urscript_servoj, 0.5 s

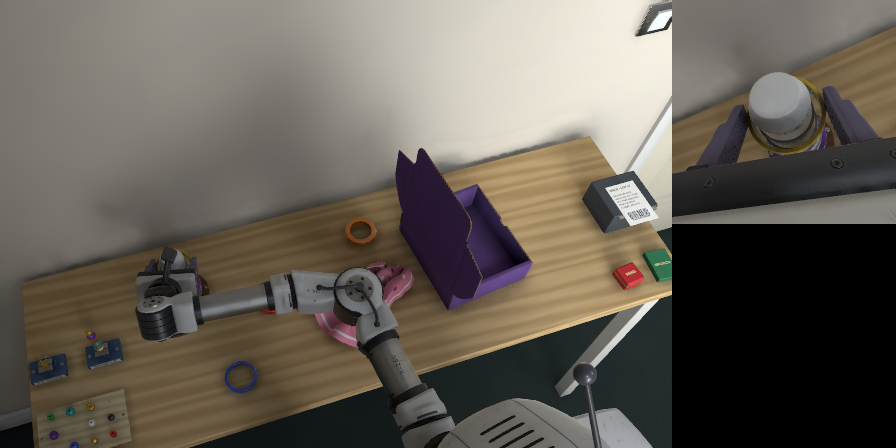R joints -2 97 -89 85 -138 97 95, 826 377 142, 81 -14 -57, -19 -98 -1, 74. Torso joints 555. Base. Camera 77 261 1359, 52 -17 -84, -28 -96 2
servoj([-0.0434, 1.6901, -1.5619, 1.4839, -2.4139, 1.6926, 1.6502])
rq_move(83)
set_torso([0.555])
set_base([0.000, 0.000, 0.0000])

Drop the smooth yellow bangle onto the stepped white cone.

servoj([-0.0449, 1.6430, -1.6024, 1.4930, -2.4521, 1.6714, 1.6914])
rq_move(114)
